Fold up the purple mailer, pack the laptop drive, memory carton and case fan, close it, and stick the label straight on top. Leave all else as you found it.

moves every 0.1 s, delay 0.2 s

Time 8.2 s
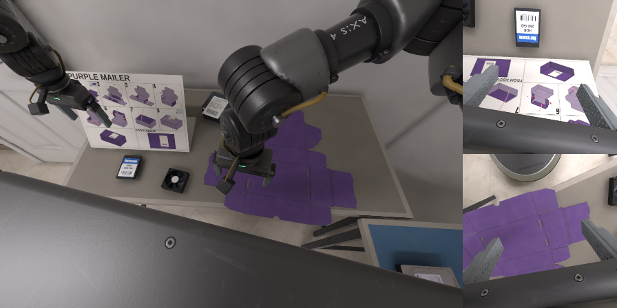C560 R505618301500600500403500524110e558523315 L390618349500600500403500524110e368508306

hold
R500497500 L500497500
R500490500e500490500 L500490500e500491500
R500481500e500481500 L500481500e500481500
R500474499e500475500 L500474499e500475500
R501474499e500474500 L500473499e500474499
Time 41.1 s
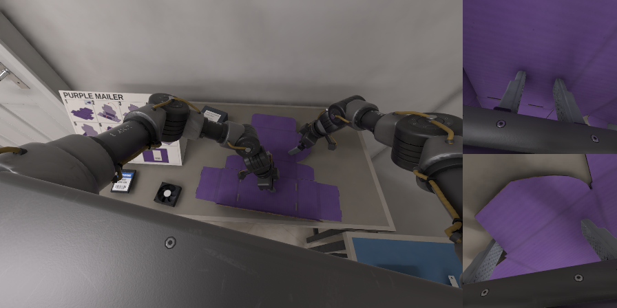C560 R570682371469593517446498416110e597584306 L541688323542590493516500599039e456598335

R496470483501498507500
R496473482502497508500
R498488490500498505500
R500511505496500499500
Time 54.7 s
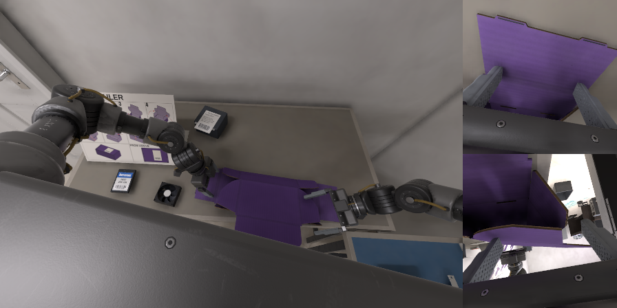C560 R566671292417556493509500400110e644585257 L481688325534594494516500599100e403590335

R508475544490501500500e490483532
R509479545487502500500
R509483546484503499500
R509488546482503498500
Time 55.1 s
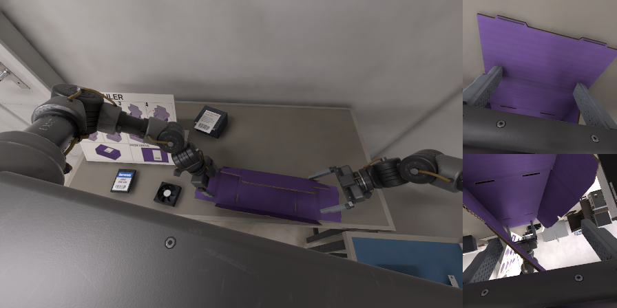C560 R569659306417555488508491401110e643578266 L481688325534594494516500599100e403590335

R510496547482503496500
R514502545485503494492 L500510498500500501500
R531507535493503488500 L508498496e511498505
R547512520501502483481 L519485494500500502496
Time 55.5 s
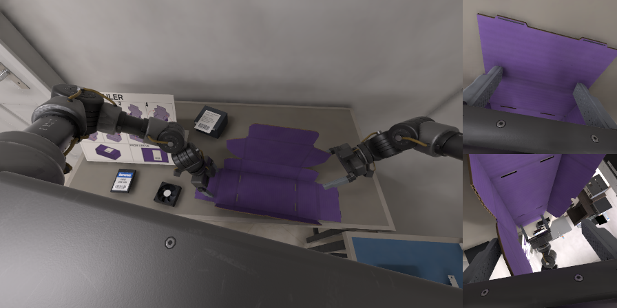C560 R573655324418554479504468405110e633575283 L481688325534594494516500599100e403590335

R547526504506500480500 L539482491501501502500
R534542493506499479489 L553488489501501504494
R519556486505498478500 L561496489501500504500
R509559487504498478500 L563499490501500504497e575505507
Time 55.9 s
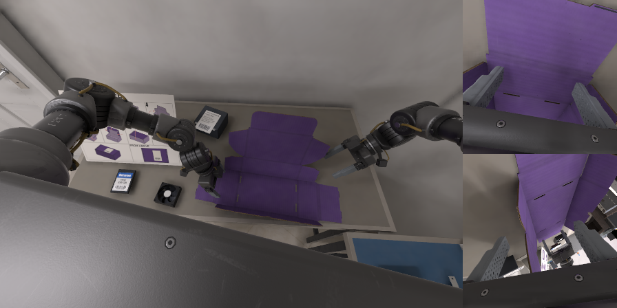C560 R588662330431570481495469405084e627571290 L490683322532595495517500599094e411589338

R502541491503498485500 L561500491501500504500e575502502
R500518496 L558501491501500504500e572502496
L547507491500500504500e557506491
L534514492e540509489
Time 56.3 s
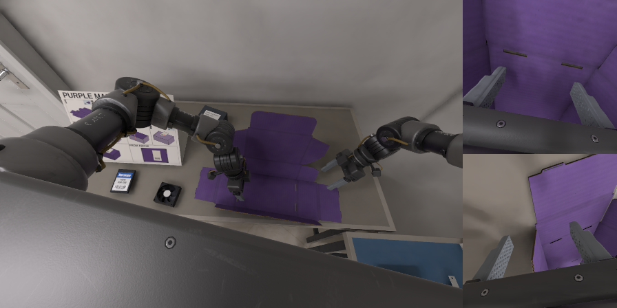C560 R591680326449585483491475404080e625577289 L513683318527596495517500599091e438591340

L517512496
L506506500501500500500
hold
hold
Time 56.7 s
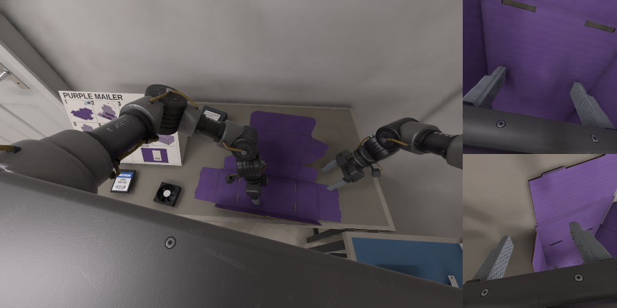C560 R591680326450585483490475404080e625577289 L525687316524597495517501599091e454593338

hold
hold
hold
L499500500
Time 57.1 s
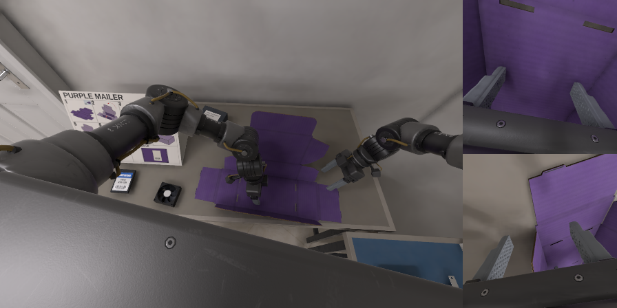C560 R591680326450585483490475404080e625577289 L525687316524597496517500599091e455593337

R499499499
hold
hold
hold
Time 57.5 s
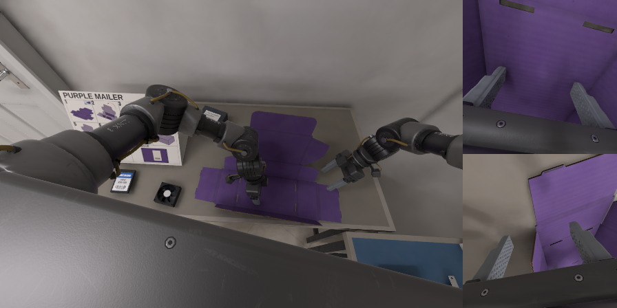C560 R591680325450585483490475404080e626577289 L525687316524597496517500599091e455593337

R479498500501501499500 L500503500
R460497496504501499500e506498495 L500506500
R458494484509502498500 L500508500
R472491471516504497500 L500508500
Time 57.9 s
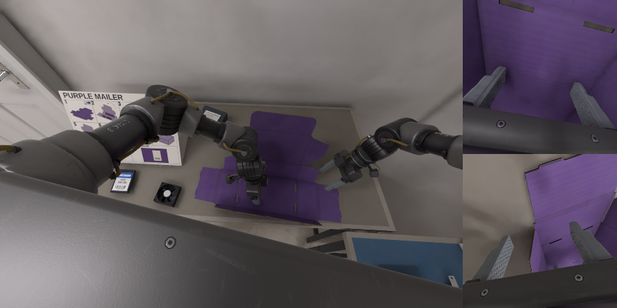C560 R586680325450585484490476403080e626577289 L525687316524597496517500599091e455594337

R478491466521505497500
R474493469523506497500 L500508500
R465497480520505498500
R458501489515504498500
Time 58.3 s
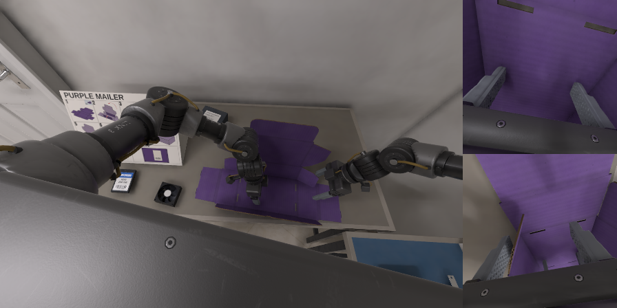C560 R575677316454589505484498401080e637576277 L525688317524597496517500599091e455594337

R455506502e485520512
R457511512e475518527
R465516522498499501500
R476518521496499501460
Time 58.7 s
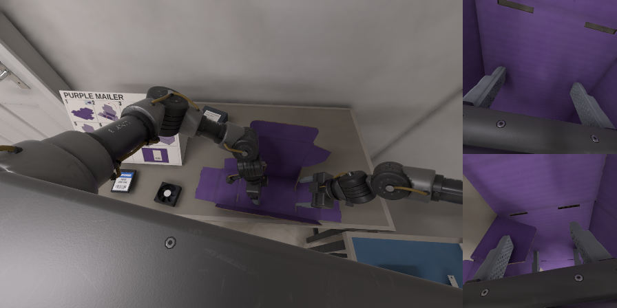C560 R560678313457587523480515403080e638582271 L525688317524597496517500599091e456594337

R490504500495499501460
R503488475496499501460
R519484463498499501460
R532490464500500500460
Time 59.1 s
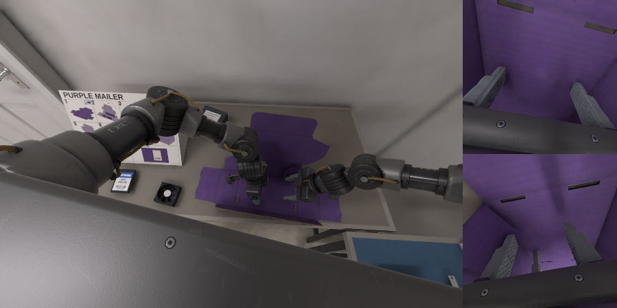C560 R552681315456588518481510402059e630587280 L526688316524597496517500599091e456594337

R541497468502501500463e532487457
R544499471503501500500
R546501470504501500500
R545501471504501499500
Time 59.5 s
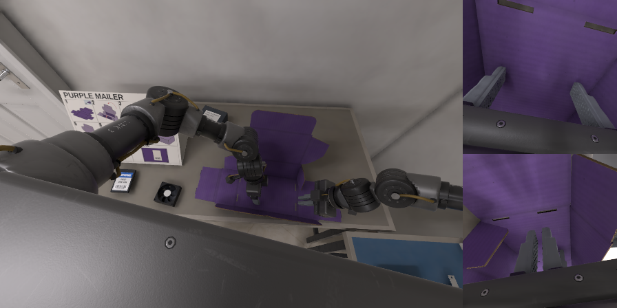C560 R563677302456588519480512403001e640583268 L525688317524597496517500599091e455594337

R540503468503500499500
R530506466502500500500
R514512460
R498515459e503506476
